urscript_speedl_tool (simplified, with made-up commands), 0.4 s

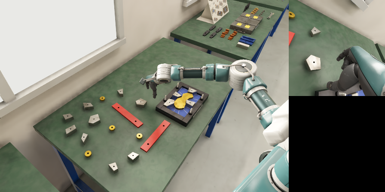R 54 757 831, 3 100 1, -42 0 91, 45, tips 15 5 125, 15 87 126, 6 44 74, -10 40 66, -21 39 60. Base. Camera 1696, 2 69 72, 100 -2 0

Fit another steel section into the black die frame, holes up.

speedl(in_tool([0.112, 0.030, 0.069, -0.01, 0.05, -0.81]), a=5)
rq_move(135)
set_thumb([0.000, 0.000, 0.000])
set_index([0.000, 0.000, 0.000])
set_middle([0.000, 0.000, 0.000])
set_ring([0.000, 0.000, 0.000])
set_little([0.000, 0.000, 0.000])
set_base([0.000, 0.000, 0.000])
